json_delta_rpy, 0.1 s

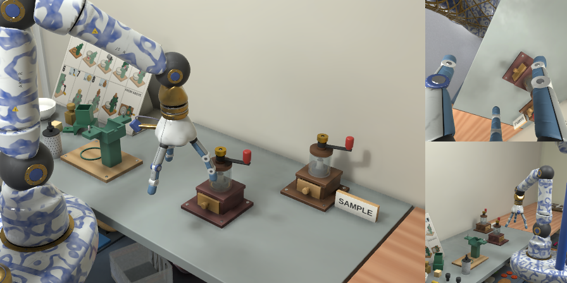R 243 -265 1030, 3 -1 -100, 94 -33 3, 142, tips 0 -83 147, 69 41 149, -70 40 147. Base. Camera -769 -728 1708, 82 31 -47, 35 -94 0

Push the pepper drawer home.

{"arm": {"position": {"x": -0.1, "y": -0.3, "z": 3.6}, "rotation": {"roll": 0.0, "pitch": 0.3, "yaw": 0.0}, "index": {"index_x": -0.5, "index_y": -1.1, "index_z": 0.3}}}
